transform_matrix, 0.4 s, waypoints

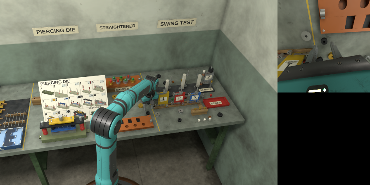R 527 -299 56, 0 0 -100, -24 97 0, 42. Base. Camera -685 -33 1300, 74 -12 -67, -13 -99 3
matrix: -0.971 -0.241 0.001 0.527 -0.241 0.971 0.005 -0.299 -0.002 0.004 -1.000 0.056; gripper: 0.042
base: 0.000 0.000 0.000

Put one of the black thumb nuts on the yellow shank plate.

matrix: -0.971 -0.241 0.000 0.525 -0.241 0.971 0.005 -0.297 -0.002 0.005 -1.000 0.017
